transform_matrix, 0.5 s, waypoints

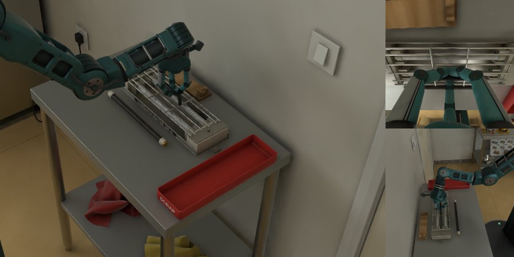R 579 -143 77, 0 0 -100, -74 -68 0, 1, tips 0 -8 150, 6 3 150, -9 5 152. Base. Camera -585 -931 1228, 63 38 -68, 55 -83 4
matrix: 0.677 -0.736 -0.001 0.579 -0.736 -0.677 0.002 -0.143 -0.002 -0.001 -1.000 0.077; gripper: 0.001; thumb: 0.000 -0.008 0.150; index: 0.006 0.003 0.150; middle: -0.009 0.005 0.152
base: 0.000 0.000 0.000

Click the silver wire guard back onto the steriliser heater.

matrix: 0.677 -0.736 0.000 0.581 -0.736 -0.677 0.002 -0.144 -0.001 -0.001 -1.000 0.088; gripper: 0.041; thumb: 0.000 -0.028 0.152; index: 0.024 0.014 0.153; middle: -0.027 0.016 0.152
